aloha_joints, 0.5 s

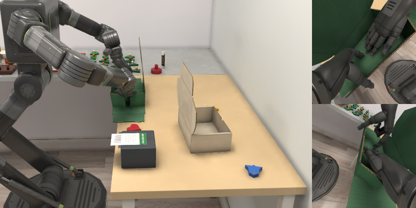R joints 72 48 -102 105 104 -35 -37, 357 -96 787, -17 10 -98, 19 98 6, 29, tips 56 104 74, 27 141 100, 5 154 101, -18 146 96, -40 123 85. L joints 58 29 -76 119 46 -95 70, 344 46 839, -33 7 -94, -92 19 34, 93, tips 15 8 124, 24 -101 126, 6 -100 126, -10 -40 66, -21 -39 59. Torso joints 296. Base. Camera 428 -1575 1455, 5 91 -40, 100 -5 1
[1.011, 0.503, -1.334, 2.084, 0.795, -1.655, 1.228, 0.97, 0.015, 0.008, 0.124, 0.024, -0.101, 0.126, 0.006, -0.100, 0.126, -0.010, -0.040, 0.066, -0.021, -0.039, 0.059, 1.252, 0.844, -1.784, 1.824, 1.812, -0.611, -0.647, 0.30, 0.056, 0.104, 0.074, 0.027, 0.141, 0.100, 0.005, 0.154, 0.101, -0.018, 0.146, 0.096, -0.040, 0.123, 0.085, 0.296, 0.000, 0.000, 0.000]

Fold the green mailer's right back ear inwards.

[1.040, 0.502, -1.323, 2.102, 0.837, -1.682, 1.240, 0.96, 0.015, 0.007, 0.124, 0.024, -0.100, 0.126, 0.006, -0.101, 0.126, -0.010, -0.041, 0.066, -0.021, -0.039, 0.059, 1.242, 0.838, -1.777, 1.807, 1.838, -0.627, -0.670, 0.29, 0.056, 0.104, 0.074, 0.026, 0.144, 0.096, 0.004, 0.154, 0.101, -0.017, 0.144, 0.098, -0.040, 0.123, 0.086, 0.296, 0.000, 0.000, 0.000]
